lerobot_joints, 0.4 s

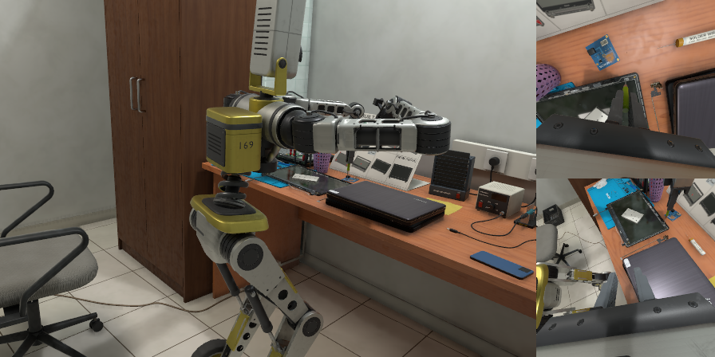R joints 98 54 -90 118 -60 54 -32, 379 -55 997, 0 71 -71, 100 0 0, 30. L joints 88 28 -91 55 -92 88 -167, 585 238 859, -1 3 -100, -25 -97 -2, 10. Torso joints 340. Base. Camera -632 -1185 1320, 48 83 -29, 87 -49 4
{"right_j1.pos": 98.4, "right_j2.pos": 54.2, "right_j3.pos": -89.6, "right_j4.pos": 118.4, "right_j5.pos": -59.9, "right_j6.pos": 54.2, "right_j7.pos": -32.2, "right_grip.pos": 27, "left_j1.pos": 87.6, "left_j2.pos": 28.3, "left_j3.pos": -90.9, "left_j4.pos": 55.4, "left_j5.pos": -91.7, "left_j6.pos": 88.1, "left_j7.pos": -167.4, "left_grip.pos": 9, "t1.pos": 340.3, "forward.pos": 0.0, "left.pos": 0.0, "turn_left.pos": 0.0}

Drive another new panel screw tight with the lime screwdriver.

{"right_j1.pos": 98.1, "right_j2.pos": 54.3, "right_j3.pos": -89.8, "right_j4.pos": 118.6, "right_j5.pos": -60.2, "right_j6.pos": 53.9, "right_j7.pos": -32.3, "right_grip.pos": 27, "left_j1.pos": 87.6, "left_j2.pos": 28.4, "left_j3.pos": -90.7, "left_j4.pos": 55.4, "left_j5.pos": -91.8, "left_j6.pos": 88.3, "left_j7.pos": -135.9, "left_grip.pos": 0, "t1.pos": 343.3, "forward.pos": 0.0, "left.pos": 0.0, "turn_left.pos": 0.0}
